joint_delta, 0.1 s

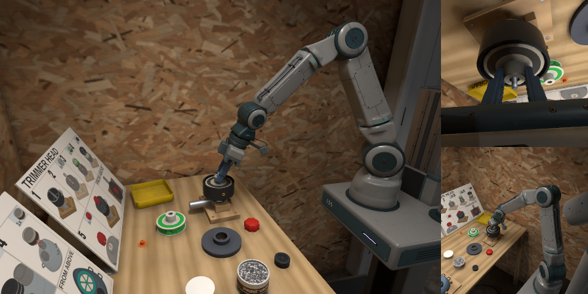R joints 35 20 31 115 -28 23 24, 584 -86 964, 43 -7 -90, 16 99 0, 28. Torso joints 478. Base. Camera 742 654 1341, -20 -92 -34, -98 21 0

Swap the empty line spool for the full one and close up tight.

R503498504498504504496490 B500500500
